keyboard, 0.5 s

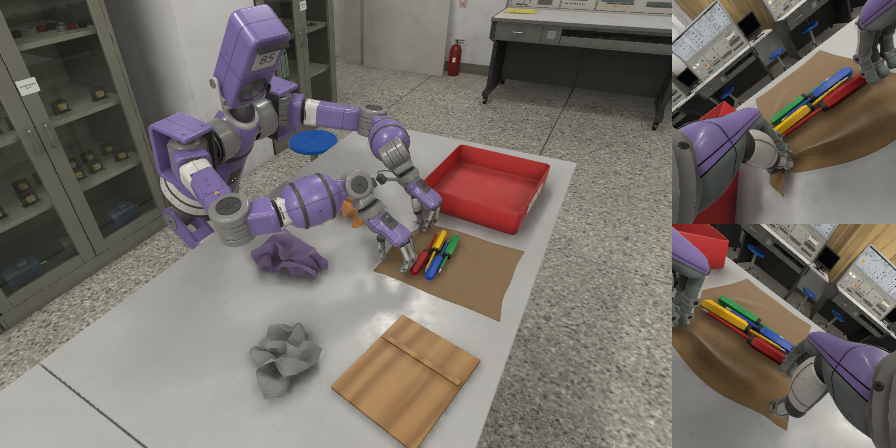R 121 712 829, 0 100 0, 85 0 -52, 45, tips 15 17 125, 21 77 125, 4 77 125, -12 77 122. L 218 725 981, 0 100 0, -85 0 53, 0, tips 16 -42 126, 22 -53 127, 4 -49 126, -12 -47 122. Base. Camera 1543, -2 59 81, 100 4 0

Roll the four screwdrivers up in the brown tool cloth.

R> a1 f14 w1 j1 x1
